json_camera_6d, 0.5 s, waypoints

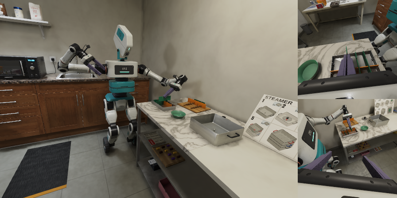R -400 -238 1137, 70 62 37, 2 50 -87, 128. L 151 -25 1262, -73 67 -14, -44 -29 85, 2. Base. Camera 466, 5 -95 -31
{"right": {"position": [-0.400, -0.238, 1.137], "rotation": [0.717, -0.612, -0.334, 0.019, 0.496, -0.868], "gripper": 0.128}, "left": {"position": [0.151, -0.025, 1.262], "rotation": [-0.529, -0.679, -0.508, -0.438, -0.295, 0.849], "gripper": 0.002}, "base": [0.000, 0.000, 0.000]}

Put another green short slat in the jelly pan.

{"right": {"position": [-0.400, -0.239, 1.137], "rotation": [0.717, -0.612, -0.334, 0.019, 0.496, -0.868], "gripper": 0.128}, "left": {"position": [0.151, -0.014, 1.264], "rotation": [-0.529, -0.675, -0.514, -0.438, -0.301, 0.847], "gripper": 0.000}, "base": [0.000, 0.000, 0.000]}
